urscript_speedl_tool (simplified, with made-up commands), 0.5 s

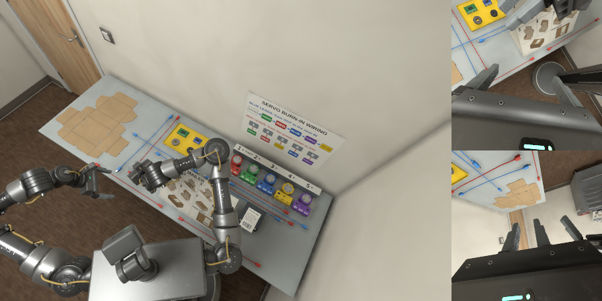R -357 1049 474, -62 57 54, -66 0 -75, 29. L -448 1053 386, 55 82 18, 30 1 -95, 110. Base. Camera 1404, 6 88 48, 100 -6 0

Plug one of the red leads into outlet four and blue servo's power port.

right: speedl(in_tool([0.001, -0.002, 0.000, 0.00, 0.00, 0.00]), a=5)
right: rq_move(188)
left: speedl(in_tool([0.000, -0.001, 0.001, 0.00, 0.00, 0.00]), a=5)
left: rq_move(0)
set_base([0.000, 0.000, 0.367])
